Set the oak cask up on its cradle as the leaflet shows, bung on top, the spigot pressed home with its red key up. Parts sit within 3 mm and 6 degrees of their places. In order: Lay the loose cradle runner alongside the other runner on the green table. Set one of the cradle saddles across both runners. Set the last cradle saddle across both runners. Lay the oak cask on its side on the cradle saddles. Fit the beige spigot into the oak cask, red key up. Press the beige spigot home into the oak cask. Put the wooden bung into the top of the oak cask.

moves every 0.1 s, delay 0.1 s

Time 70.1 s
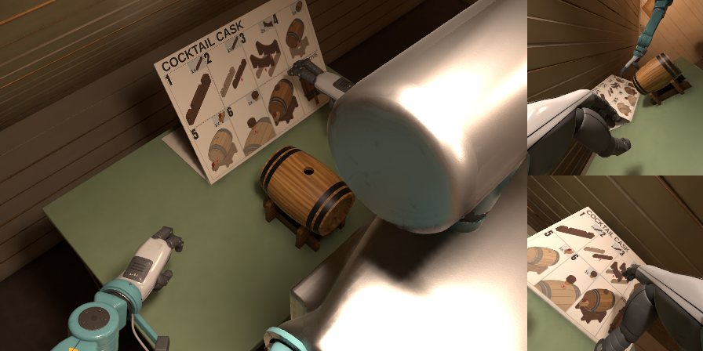C553 R528707457466587537441450563096t515464606i521629607m504631608e627653414 L461706357515587548475550417033t515477625i521429625m504429626e434647251

hold
hold
B496497500
B488489500
B478479500
B468470500
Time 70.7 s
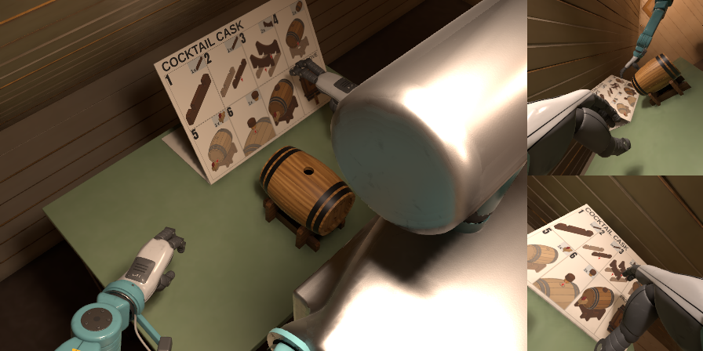C553 R532707457466587537441450563096t515464606i521629607m504631608e634653413 L465706357515586548475550417033t515477625i521429625m504429626e441647251

B461464500
B458461500
B458461500
B460463500
R500500500 B464467500
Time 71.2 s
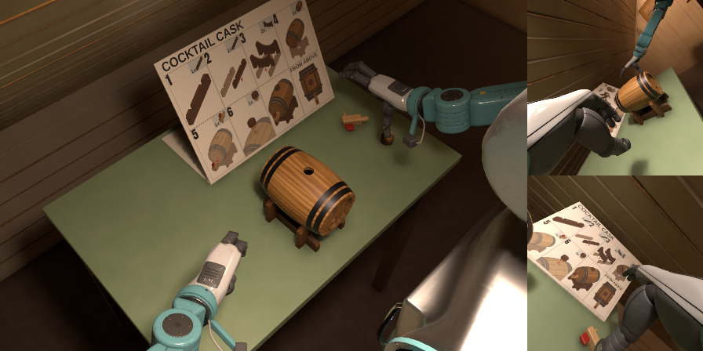C553 R563707455466586537441450563096t515464606i521629607m504631608e665653411 L495706355515587548475550417033t515477625i521429625m504429626e471647249

B472474500
B481483500
B492493500
hold
hold
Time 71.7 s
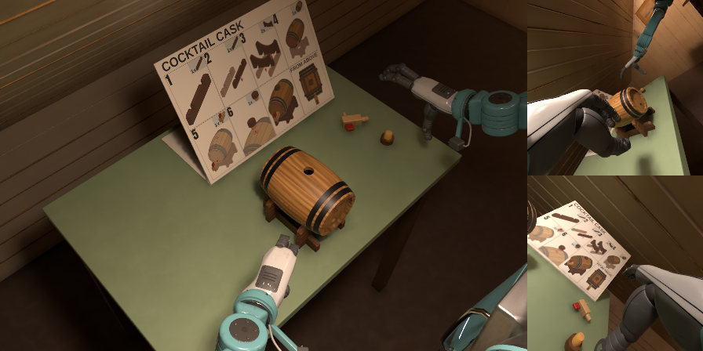C553 R579707454465586537441450563096t515464606i521629607m504631608e677653410 L511706353515587548475550417033t515477625i521429625m504429626e483647248

hold
hold
hold
hold
R498501503498502500500t500502502i500498502m500498502 L500499500501499497500t500501500i500499500m500499500
